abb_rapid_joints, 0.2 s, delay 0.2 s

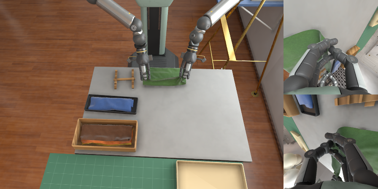R joints 109 20 -120 97 -46 -20 -17, 684 -38 856, 62 16 -77, -78 0 -62, 0, tips 0 -2 143, 23 -5 143, 0 12 150, -23 -8 143. L joints 107 49 -115 107 -42 -18 -42, 671 195 865, 61 -22 -76, 78 -1 63, 0, tips 0 3 143, 23 8 143, 0 -10 150, -23 7 143. Torso joints 605. Base. Camera 1456 16 1870, -54 -6 -84, -5 100 -4
T_ROB_R: MoveAbsJ [109.3,19.7,-119.8,97.5,-46.3,-20.2,-17.5], vmax, fine, tool0;
T_ROB_R: g_MoveTo 0.0;
T_ROB_R: Set_thumb [0.0,-1.7,143.3];
T_ROB_R: Set_index [23.0,-4.7,142.7];
T_ROB_R: Set_middle [0.0,12.3,149.8];
T_ROB_R: Set_ring [-23.0,-7.6,143.0];
T_ROB_L: MoveAbsJ [106.7,49.3,-115.4,107.4,-41.8,-17.8,-41.8], vmax, fine, tool0;
T_ROB_L: g_MoveTo 0.0;
T_ROB_L: Set_thumb [0.0,2.8,142.7];
T_ROB_L: Set_index [23.0,7.6,142.8];
T_ROB_L: Set_middle [0.0,-9.7,149.9];
T_ROB_L: Set_ring [-23.0,7.2,142.7];
Set_torso [605.1];
Set_base [0.0,0.0,0.0];

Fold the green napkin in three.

T_ROB_R: MoveAbsJ [109.3,19.4,-120.6,102.3,-47.3,-27.0,-14.2], vmax, fine, tool0;
T_ROB_R: Set_thumb [0.0,10.3,136.2];
T_ROB_R: Set_index [23.0,-5.0,142.5];
T_ROB_R: Set_middle [0.0,-5.3,142.5];
T_ROB_R: Set_ring [-23.0,-7.1,143.0];
T_ROB_L: MoveAbsJ [107.4,51.0,-118.0,113.7,-39.9,-25.4,-40.5], vmax, fine, tool0;
T_ROB_L: Set_thumb [0.0,-8.3,137.1];
T_ROB_L: Set_index [23.0,7.9,142.6];
T_ROB_L: Set_middle [0.0,7.7,142.5];
T_ROB_L: Set_ring [-23.0,7.1,142.8];
Set_base [0.0,-0.1,0.0];
